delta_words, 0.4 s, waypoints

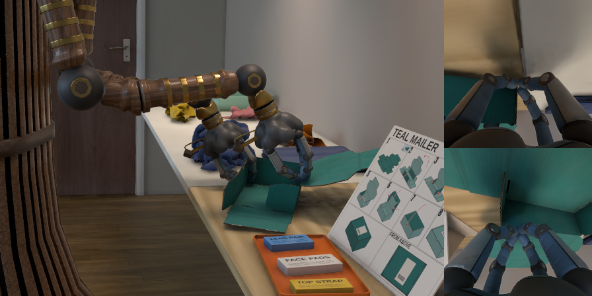R 217 425 1737, 50 86 7, 54 -37 75, 4, tips 0 -10 177, 14 0 180, 0 13 179, -13 0 178. L 79 497 1966, 49 87 2, -66 36 67, 20, tips 0 13 174, 12 -1 172, 3 -26 176, -13 -1 173. Base. Camera 1323, 1 20 98, 100 -3 0

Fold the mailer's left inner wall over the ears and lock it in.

R left 1 down 16 tipleft 1 open 30t500470512i499500499m500500500r504501499 L left 1 down 2 away 1 tipaway 0 close 20t500488493i483501489m497522487r516501488 B500500500
